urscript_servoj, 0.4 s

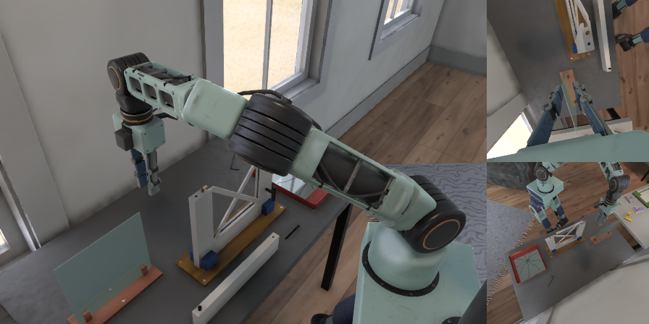R joints -36 53 -69 78 49 80 80, 607 -15 333, 3 -2 -100, -93 36 -3, 26. Torso joints 382. Base. Camera 191 581 934, 23 -76 -61, -95 -31 2
servoj([-0.6350, 0.9301, -1.2111, 1.3540, 0.8550, 1.3880, 1.3998])
rq_move(207)
set_torso([0.382])
set_base([0.000, 0.000, 0.0000])

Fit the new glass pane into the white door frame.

servoj([-0.5702, 1.0773, -1.1124, 1.0581, 0.9211, 1.4643, 1.6086])
set_base([0.000, 0.000, -0.0002])
